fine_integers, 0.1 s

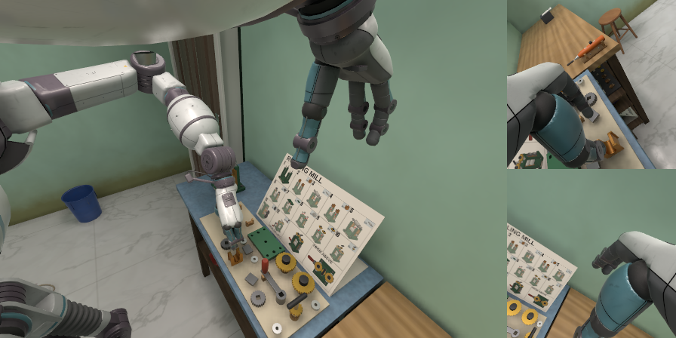R 579 -381 564, 0 0 -100, 100 0 0, 119, tips 21 -14 152, 30 130 154, 6 130 155. L 510 -120 136, -1 0 -100, 14 99 -1, 25, tips 21 -26 153, 22 -90 155, 9 -54 92. Camera 311 -566 721, 46 70 -56, 83 -55 -1
57929,-38064,56394,22174,22194,3,11900,2126,-1356,15191,2996,12957,15361,573,13025,15452,50982,-11954,13589,-2224,-31277,76,2533,2145,-2634,15293,2210,-8992,15454,884,-5421,9248

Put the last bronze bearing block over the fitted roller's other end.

57946,-38123,56365,22179,22197,6,11900,2124,-1353,15192,2996,12954,15362,572,13023,15453,50914,-12110,12089,-1953,-31295,76,2570,2156,-2645,15295,2205,-8985,15455,879,-5412,9248
